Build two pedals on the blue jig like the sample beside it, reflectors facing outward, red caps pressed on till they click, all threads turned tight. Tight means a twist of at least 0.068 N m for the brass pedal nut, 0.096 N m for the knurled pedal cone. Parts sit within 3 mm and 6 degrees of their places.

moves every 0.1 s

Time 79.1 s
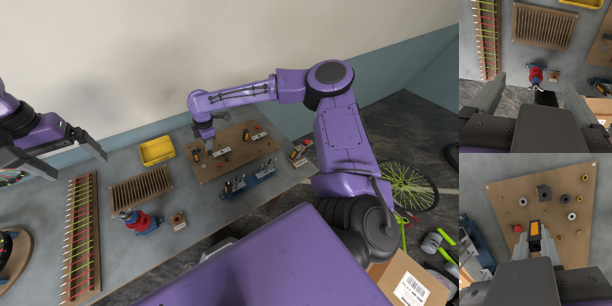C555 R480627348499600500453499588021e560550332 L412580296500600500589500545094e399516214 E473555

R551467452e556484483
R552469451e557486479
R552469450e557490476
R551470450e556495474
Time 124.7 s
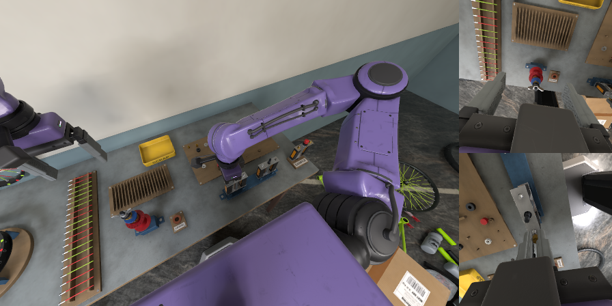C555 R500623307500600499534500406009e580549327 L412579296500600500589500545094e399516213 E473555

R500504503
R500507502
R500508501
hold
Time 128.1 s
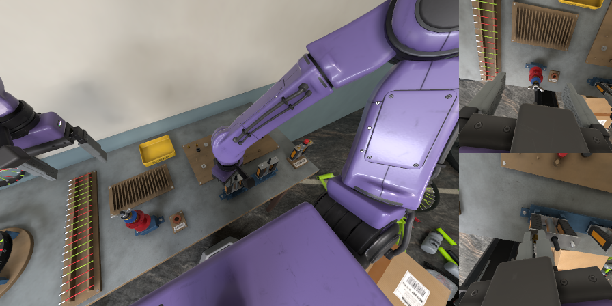C555 R500627308500600500564500577009e556511302 L412579296500600500589500545094e398516214 E473555

R500502501500578499500
R501502501500577500500
R501502501500577500500
R501502501500577500500e471490468
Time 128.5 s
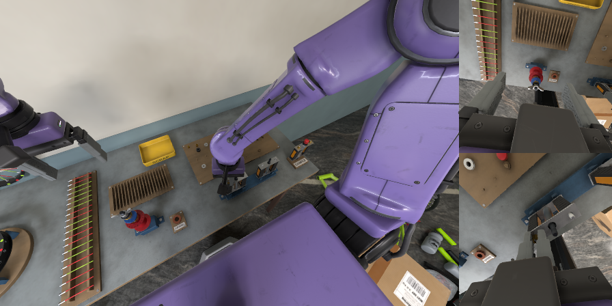C555 R500627308500600500600500493009e547505291 L412579296500600500589500545094e399516214 E473555

R500502501500578499500
R500501501500574499500
R500501501500554500500
R500501501500531500500
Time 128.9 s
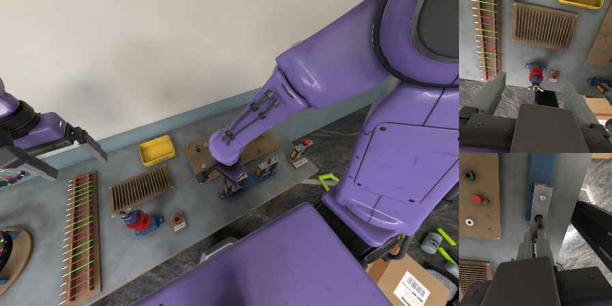C555 R500628308500600500570500429009e539503282 L412579296500600500589500545094e399516214 E473555

hold
R500501500500505500500
hold
hold
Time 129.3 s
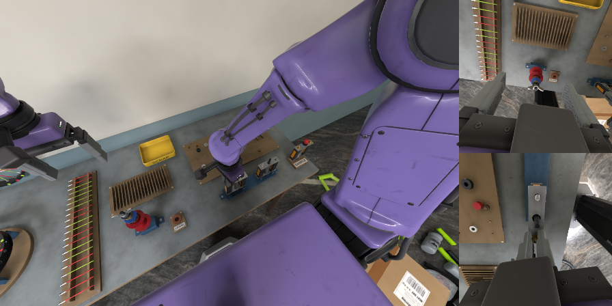C555 R500628308500600500565500424009e538503280 L412579296500600500589500545094e399516214 E473555

R501501500500500500510
R501501500500500500507
R501501500500496500500
R500500500500477500500
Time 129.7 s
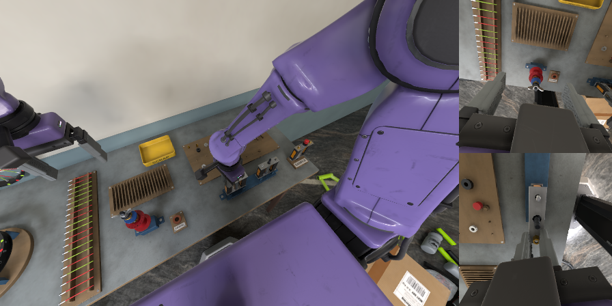C555 R501628308500600500565500424016e538503280 L412579296500600500589500545094e399516213 E473555

R500500500500454500500e517502520
R500499500500437500500
R500499500500428501500
R499499500500426501500e529509533
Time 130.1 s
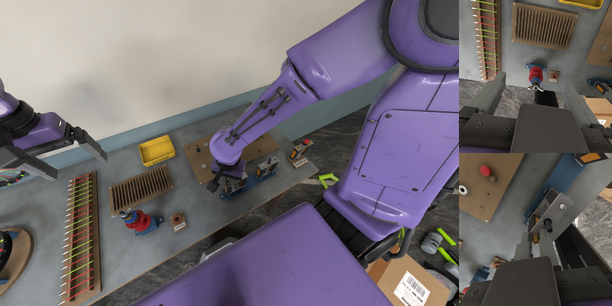C555 R500628308500600500598500482016e544504287 L412579296500600500589500545094e399516213 E473555

R500499500500425501500
R500500500500425501500
R500500500500424500500e529517536
R500500500500424500500
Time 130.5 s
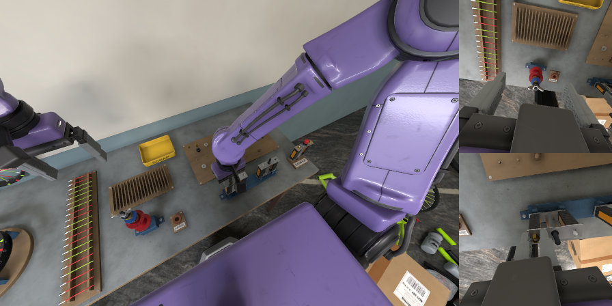C555 R500628308500600499579501561016e553508298 L412579296500600500589500545094e399516213 E473555

R499500501501424501500
R499500501500425501500e529526534
R500500500500425501500
R500500500500425501500e526531531
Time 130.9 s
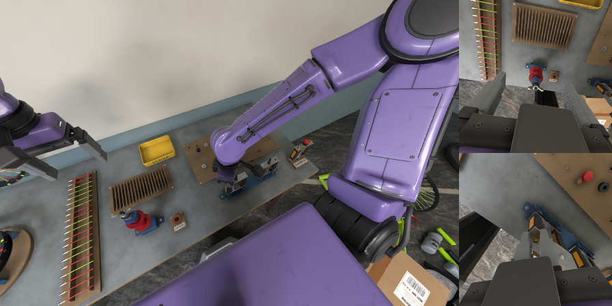C555 R500628308500600499508501600016e562516309 L412579296500600500589500545094e399516213 E473555

R500500500501425501500
R500500500501424501500e521531525
R500500500501424500500
R500500500500424500500e517531521
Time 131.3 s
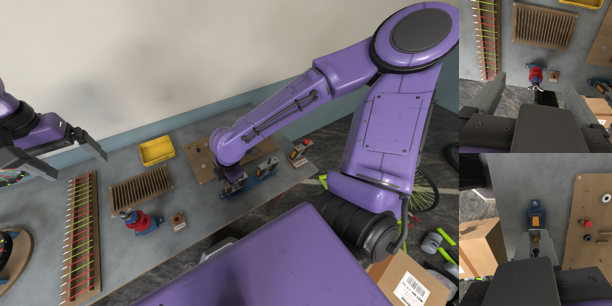C555 R500628308500600500431500572016e569526317 L412580296500600500589500545094e399516213 E473555

R500500501500424500500
R500500501500425501500
R500500501500428501500e513527513
R500500500500448501500
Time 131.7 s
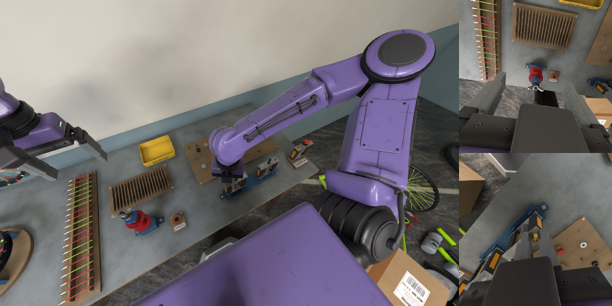C555 R500628308500600499400500500016e574535322 L412579296500600500589500545094e399516213 E473555

R500500499500470500500
hold
hold
hold
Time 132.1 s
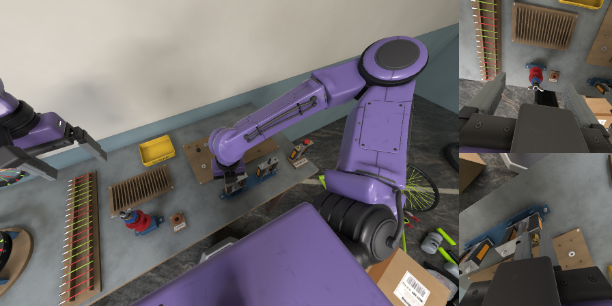C555 R500628308500600500402500482016e575537324 L412579296500600500589500545094e399516213 E473555

hold
R500500501500500500484
hold
hold
R500500500
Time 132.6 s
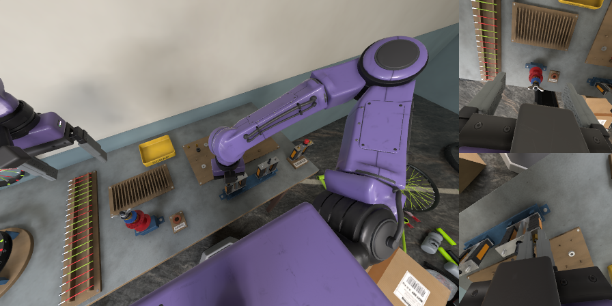C555 R500628308500600499402500482009e575538324 L412579296500600500589500545094e399516213 E473555

R500500500500504500500
R500500500500524500500
R500500500500547500500e494484493
R500500500500565500500
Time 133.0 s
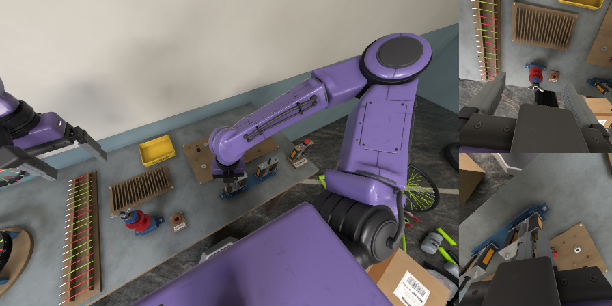C555 R500628308500600499400500503009e574535323 L412579296500600500589500545094e399516213 E473555

R500500500500574499500e488474486
R500500500500577499500
R500500500500578499500e484471481
R500500500500578499500
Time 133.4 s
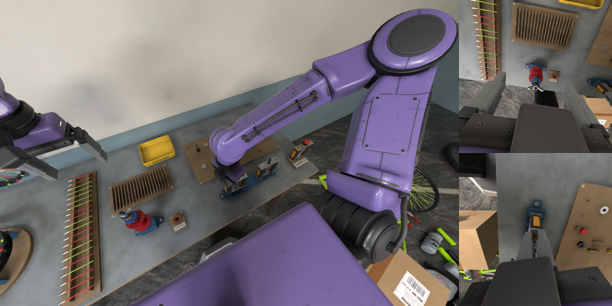C555 R500628308500600500434500575009e570527318 L412579296500600500589500545094e399516213 E473555

R500500500500578499500
R500500500500578499500e477469474
R500500500500578499500
R500500500500578500500
